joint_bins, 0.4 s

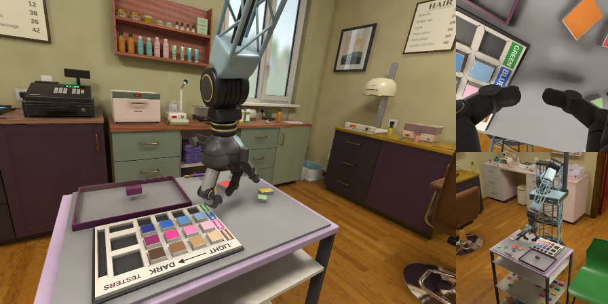R joints -41 50 -32 105 32 34 65, 688 166 54, 3 -11 -99, 29 -95 11, 27, tips 0 -27 158, 30 121 160, 0 24 160, -30 123 159. Torso joints 548. Base. Camera 301 490 329, 73 -62 -28, -62 -78 8

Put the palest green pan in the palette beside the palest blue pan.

166 115 146 147 117 104 65 46 128 128 128 128 127 129 128 128 128 128 128 128 128 128 128 128
